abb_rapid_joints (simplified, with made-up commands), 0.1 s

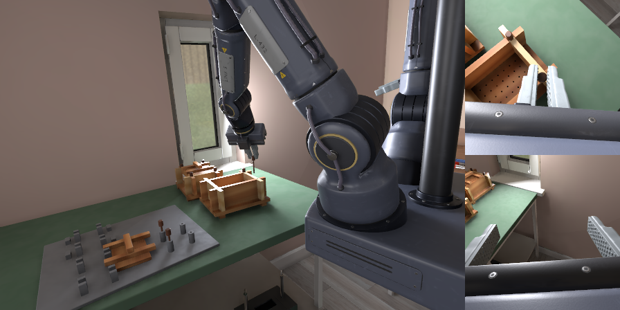R joints 89 -17 -8 128 62 91 40, 233 -409 344, 91 21 -36, 25 -96 8, 110. L joints 7 23 16 123 15 16 109, 432 71 178, 30 -52 -80, -87 -49 0, 11. Torso joints 500. Base. Camera -144 626 376, 75 -61 -24, -64 -76 -8
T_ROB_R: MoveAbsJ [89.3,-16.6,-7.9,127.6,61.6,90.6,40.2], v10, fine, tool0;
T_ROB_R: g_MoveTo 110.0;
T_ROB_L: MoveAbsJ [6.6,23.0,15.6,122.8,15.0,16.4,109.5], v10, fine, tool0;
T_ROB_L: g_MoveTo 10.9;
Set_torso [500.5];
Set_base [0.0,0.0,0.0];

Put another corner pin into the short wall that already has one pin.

T_ROB_L: MoveAbsJ [4.0,26.3,14.8,122.7,14.6,13.0,110.4], v150, fine, tool0;
T_ROB_L: g_MoveTo 0.2;
Set_base [-0.1,0.1,0.0];
